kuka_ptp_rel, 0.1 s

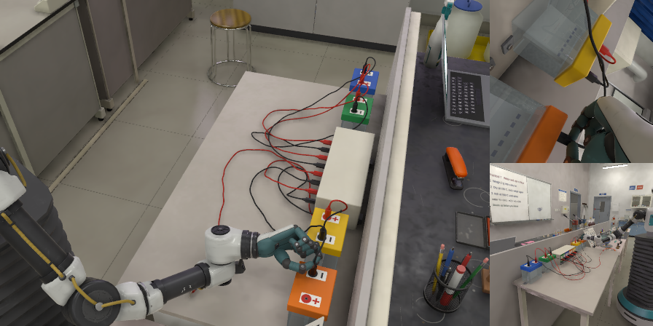R joints 4 40 70 -69 -45 29, 451 -663 151, -3 -100 0, 99 -3 12, 0, tips 15 38 106, 19 54 109, 6 45 63, -10 43 56, -22 41 52. Torso joints 333. Base. Camera -119 -955 1019, 55 49 -67, 67 -75 0

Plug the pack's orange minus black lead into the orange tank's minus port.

PTP_REL {A1 -0.06, A2 0.01, A3 -0.05, A4 -0.06, A5 0.01, A6 0.14}
SET_thumb({thumb_x 0.2, thumb_y 1.4, thumb_z -0.6})
SET_index({index_x 0.4, index_y -0.6, index_z -1.1})
SET_little({little_x -0.2, little_y 0.1, little_z -1.2})
